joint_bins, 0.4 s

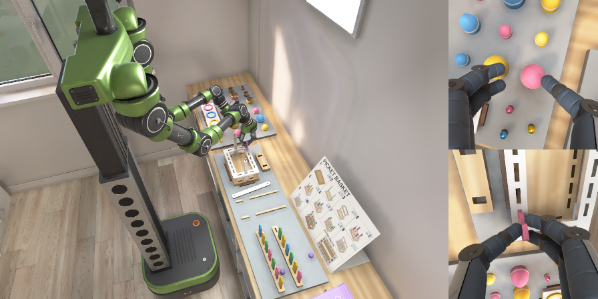R joints -43 29 55 155 63 47, 531 146 902, -13 -6 -99, -99 -4 13, 1, tips 0 -9 145, 12 10 146, -12 9 146. L joints 27 0 92 40 -82 57, 530 367 904, 45 18 -87, 16 -98 -12, 43, tips 0 31 145, 12 -30 146, -12 -29 146. Torso joints 769. Base. Camera 178 -983 2070, 13 69 -71, 96 -26 -7

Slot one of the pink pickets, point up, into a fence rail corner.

128 132 110 124 115 135 0 128 128 128 128 128 128 128 128 128 128 128 128 128 128 128 88 128 128 128 128 128 128 128 128 128 128 128 128 128
